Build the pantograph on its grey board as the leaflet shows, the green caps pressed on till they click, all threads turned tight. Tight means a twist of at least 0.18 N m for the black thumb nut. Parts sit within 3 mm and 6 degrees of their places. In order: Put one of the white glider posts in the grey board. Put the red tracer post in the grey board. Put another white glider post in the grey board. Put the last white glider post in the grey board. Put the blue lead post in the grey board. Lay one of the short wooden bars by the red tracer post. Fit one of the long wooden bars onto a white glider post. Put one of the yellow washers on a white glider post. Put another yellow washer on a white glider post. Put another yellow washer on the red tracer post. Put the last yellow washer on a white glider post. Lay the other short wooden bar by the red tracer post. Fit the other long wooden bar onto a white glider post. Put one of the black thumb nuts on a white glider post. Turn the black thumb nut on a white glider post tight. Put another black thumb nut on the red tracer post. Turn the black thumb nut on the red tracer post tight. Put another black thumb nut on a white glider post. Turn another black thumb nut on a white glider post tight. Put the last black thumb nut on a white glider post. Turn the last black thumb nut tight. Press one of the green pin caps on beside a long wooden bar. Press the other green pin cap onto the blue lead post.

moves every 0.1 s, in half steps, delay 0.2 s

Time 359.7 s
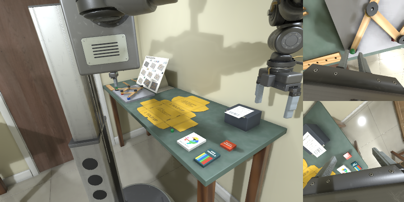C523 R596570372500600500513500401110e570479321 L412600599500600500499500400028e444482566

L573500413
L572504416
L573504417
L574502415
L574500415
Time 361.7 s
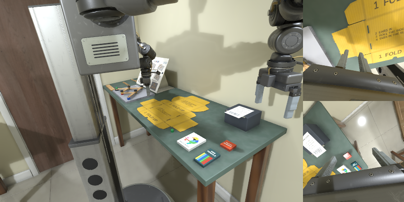C523 R596570372500600500513500401110e570479321 L490599509501600499499499400031e469512561

L572502416e664532435
L571502414e664510426
L563502410e654498415
L553502403e645492401
L537502396500500500500e636486387
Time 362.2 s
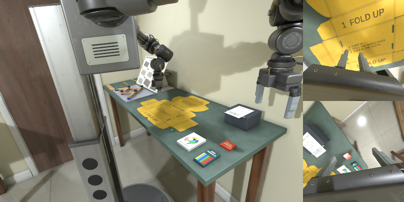C523 R596570371500600500513500401110e570479321 L509600487500600500499500400031e510520543

L524504390e627480372
L510504388e614474357
L502504386e599468347
L499502387e580464341
L499504387e563462340
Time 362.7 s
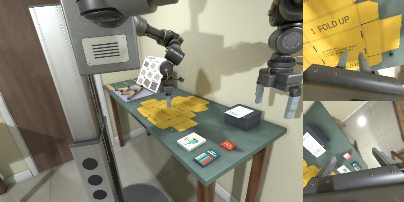C523 R596570371500600500513500401110e570479321 L517601459500600500499500400031e542514508

L498504389e538478357
L498504394e513498381
L498504409
L498502428
L499500453
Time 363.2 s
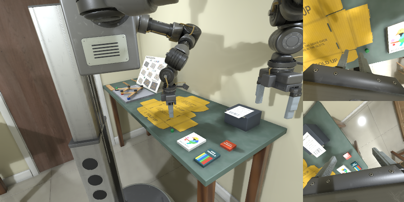C523 R596570371500600500513500401110e570479321 L517602430500600500499500400031e550510472

L499500473
L499500488
hold
L500500500
hold
